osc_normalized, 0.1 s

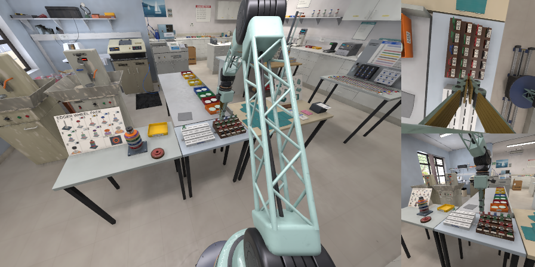R 878 -288 167, 0 1 -100, -100 0 0, 2. Camera 60 182 786, 72 -25 -65, -33 -94 0

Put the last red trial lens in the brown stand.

[-0.012, -0.144, -0.010, 0.000, 0.000, 0.000, 1.00]
